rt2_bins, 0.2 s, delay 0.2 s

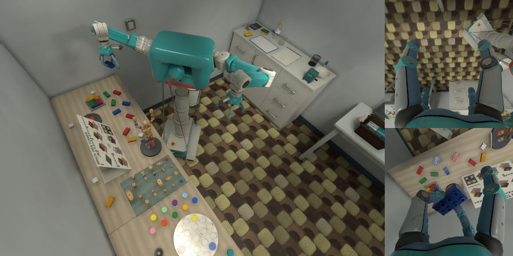R 204 -447 471, 12 -2 -99, 93 -35 12, 25, tips 0 -17 122, 76 0 121, 0 21 122, -78 0 121. L 431 352 517, 0 0 -100, -2 -100 0, 126, tips 0 73 123, 73 0 123, 0 -73 123, -73 0 123. Base. Camera 1119 218 1321, -54 -4 -84, -19 98 7

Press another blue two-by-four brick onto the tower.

0 132 103 92 126 132 163 234 128 128 128 128 128 128 128 128 128 128 128 128 128 128 128 128 128 128 0 128 128 128 128 128 128 128 128 128 128 128 128 128 128 128
